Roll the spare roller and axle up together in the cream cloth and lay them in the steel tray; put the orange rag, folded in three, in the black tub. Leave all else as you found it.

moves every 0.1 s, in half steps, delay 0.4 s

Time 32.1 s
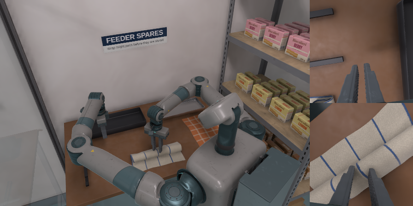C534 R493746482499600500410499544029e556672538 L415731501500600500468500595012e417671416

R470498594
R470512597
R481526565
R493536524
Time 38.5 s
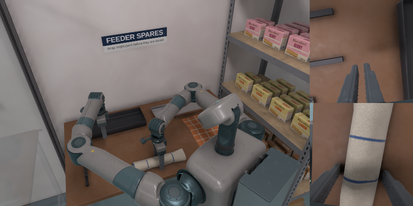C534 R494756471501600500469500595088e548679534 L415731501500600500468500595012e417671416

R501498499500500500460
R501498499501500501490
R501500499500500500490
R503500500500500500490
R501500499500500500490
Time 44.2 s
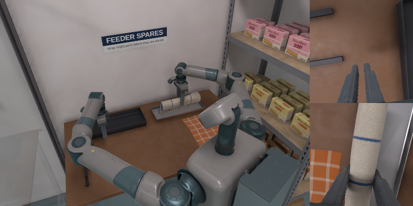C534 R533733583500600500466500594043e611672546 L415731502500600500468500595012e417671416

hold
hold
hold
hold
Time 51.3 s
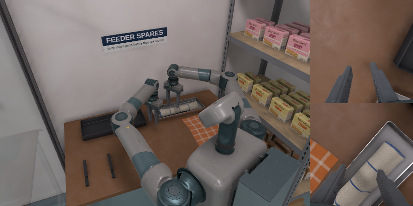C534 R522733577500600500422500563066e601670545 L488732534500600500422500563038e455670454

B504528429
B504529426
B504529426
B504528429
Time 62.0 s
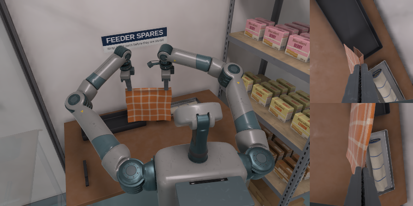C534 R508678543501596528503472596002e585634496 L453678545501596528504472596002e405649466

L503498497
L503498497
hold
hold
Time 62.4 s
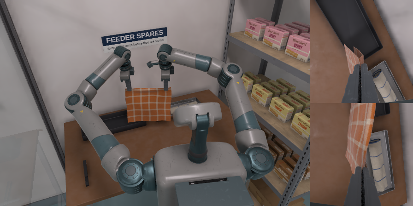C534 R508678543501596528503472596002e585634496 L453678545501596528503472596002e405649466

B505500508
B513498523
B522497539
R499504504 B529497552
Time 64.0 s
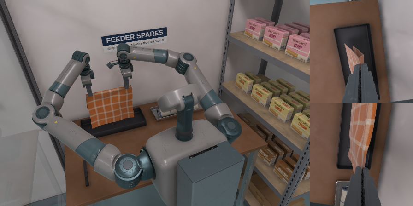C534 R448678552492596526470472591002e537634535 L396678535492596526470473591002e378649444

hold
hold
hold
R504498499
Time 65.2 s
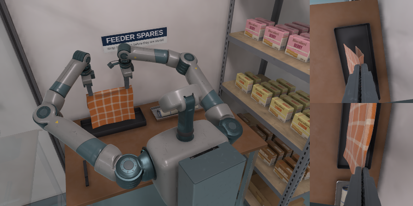C534 R448678552492596526470472591002e537634535 L396678535491596526470472591002e378649444

hold
hold
hold
hold
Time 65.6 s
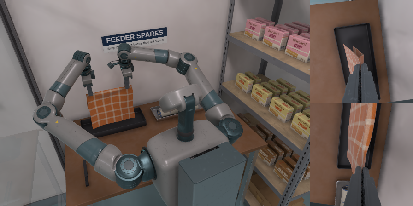C534 R448678552491596527470472591002e537634535 L396678535491596526470472591002e378649444

hold
hold
hold
hold
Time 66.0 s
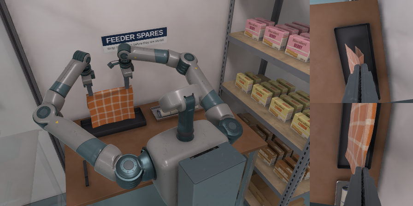C534 R448678552491596527470472591002e537634535 L396678535491596526470472591002e378649444

hold
hold
hold
hold
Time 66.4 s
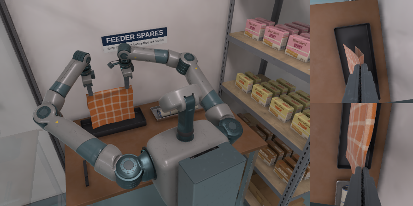C534 R448678552491596527470472591002e537634535 L396678535491596526470472591002e378649444

hold
hold
hold
R500524494497500500500 L501522493499500499500
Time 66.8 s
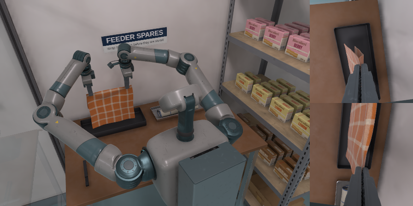C534 R448678552491596527470472591002e537634535 L396678535491596526470472591002e378649444

R498550493496500499500 L498550490496498499500
R494576497494498497500 L496574493
R492582506494498497500 L493580502494498497500
R490578521494500500500 L490576519
R491568536 L489568534496500499500
R488564550497500500500 L487564548497500500500
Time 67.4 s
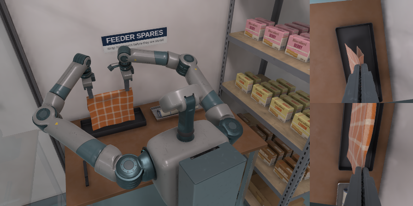C534 R448684551492597525470474592002e536637536 L396684534492597525470474592002e377651444

R485566558 L485564558e522526546
R480570567 L480568564499500501500
R477572570500500500500 L476570571
R477572572499500501500 L476574574500500500500
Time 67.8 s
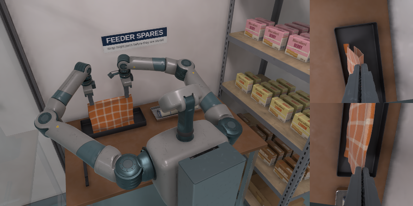C534 R445698556493597522469477592002e535645539 L394698538493597522469477592002e376659445

R478572571 L478572571
R485566553 L484564551
R493554530 L492552528
R500530508 L500532508
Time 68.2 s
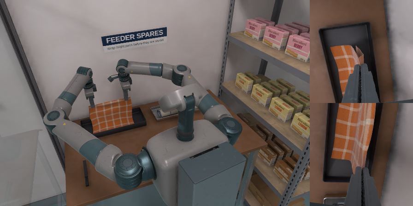C534 R441711568494598520469479593002e530654539 L389711551494598520469479593002e380664454

R503512500
R504500499500500500500 L503500497
hold
hold
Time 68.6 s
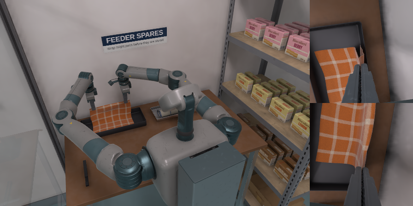C534 R438723577493598520469479593002e525662539 L386723560494598520469479593002e385670461

hold
L504496499499500501500
L504496499
R504496499
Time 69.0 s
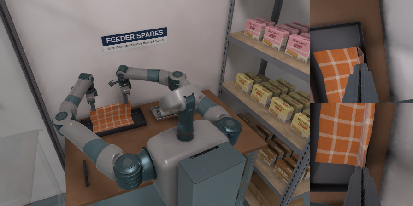C534 R438724577493598520469479593002e525663539 L386724559493598520469479593002e385671461

hold
hold
hold
hold
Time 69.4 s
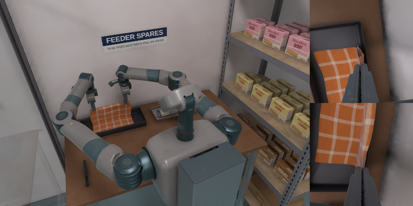C534 R438724577493598520469479593002e525663539 L387724560493598520469479593002e385671462

hold
R504498499
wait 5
R510516481499500499500 L508516483499498499500
R515538464 L515536464496498499500
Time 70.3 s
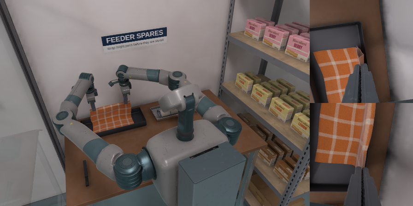C534 R438724577493598520469479593002e525663539 L387724560493598520469479593002e385671462

R522558446496500499500 L520558445494500497500e473530468
R524568435493500499500 L524568435494500497500
R527574426491500497500 L527574426493500496500
R529572425490500496500 L527572426491500497500
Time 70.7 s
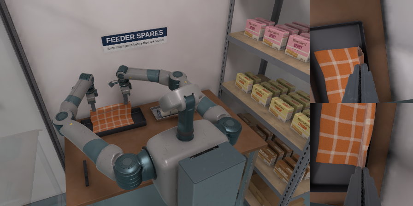C534 R439726576494598519469480593002e525663539 L387726558493598519468480593002e385671461

R526570433491500497500 L523570433491500497500
R522566446491500497500 L520566445491500497500
R515558462 L515558462
R511546474 L511544474
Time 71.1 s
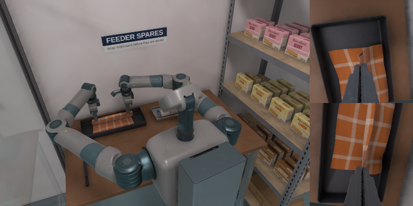C534 R443738564495599516469483593002e531669542 L391738546494599516468483593002e379677453

R507526487 L507526487
R506510494 L506510494
hold
hold
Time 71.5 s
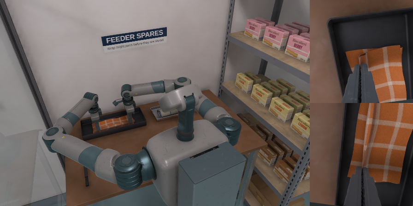C534 R446750555496599512469487594002e533676544 L394750537496599512468487594002e375684447

hold
hold
hold
hold
L504496499
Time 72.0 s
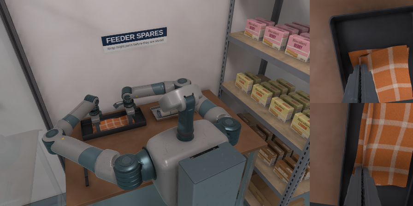C534 R446753554496599512469487594002e534678544 L394753536496599512468488594002e374686446

hold
hold
hold
R501498499499500501514 L503498500500500500514
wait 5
R504484496 L503484497
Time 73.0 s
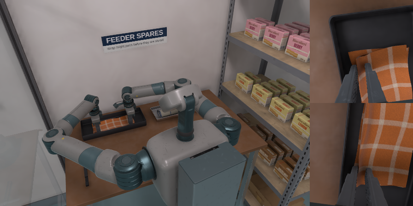C534 R446753554496599511469488594016e534678544 L394753536496599512468488594016e374686446

R506462494 L504460493e500478503
R506438491 L506436491e497464497
R506424491 L507424490
R506436491 L504436493
R504462496 L503460497
hold
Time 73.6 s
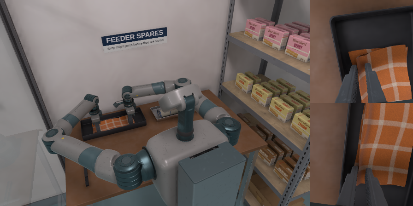C534 R446750554496599511469488594016e534677544 L395750536496599512468488594016e374685446

hold
hold
hold
R507472490500500500540 L505472489500500500540
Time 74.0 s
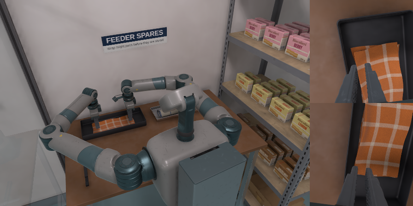C534 R447739552496599512469488594016e535671544 L395739535496599512468487594016e374679445

R508444480500500500540 L510446479500500500540
R515416464500500500540 L515416464500500500540
R519404449501500499540 L522402449500500500540
R524398435500500500540 L523398436500500500540
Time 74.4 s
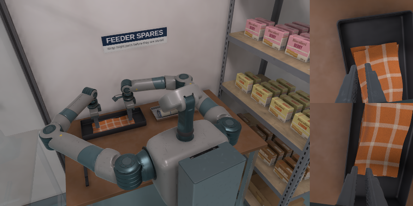C534 R447739552496599511469488594016e535670544 L395739535496599512468488594016e374679446

R527404429500500500534 L526404427500500500540e485454461
R526420433 L524420435500500500532
R520440447 L522438446
R514464469 L514464469497500500500
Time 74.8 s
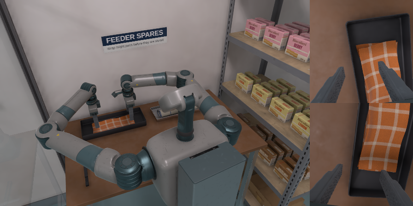C534 R448727547496599512469488594094e536663544 L397727530496599512468487594085e372673442

L508484486
hold
hold
hold
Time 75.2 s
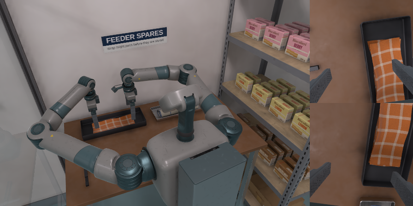C534 R452712535496599512469487594128e539653543 L401712518496599513468486594128e369666435

L503496497
hold
hold
hold
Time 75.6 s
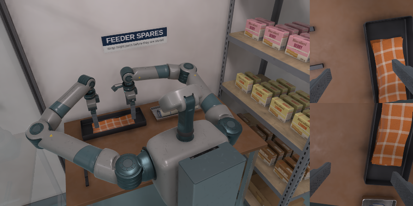C534 R453710534496599512469488594128e539652543 L401710516496599512468488594128e369665434

hold
hold
L504496499
hold
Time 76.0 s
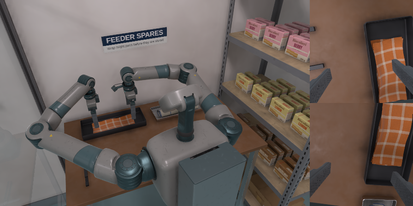C534 R453710534496599512469488594128e539652543 L401710516496599512468488594128e369665434

hold
hold
hold
hold
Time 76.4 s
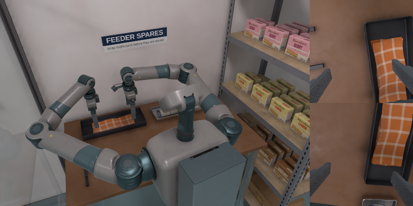C534 R453710534496599512469488594128e539652543 L401710516496599512468488594128e369665434

hold
hold
hold
hold
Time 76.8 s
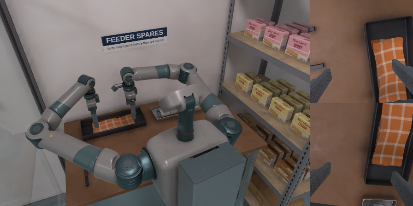C534 R453710534496599512469488594128e539652543 L401710516496599512468488594128e369665434

done
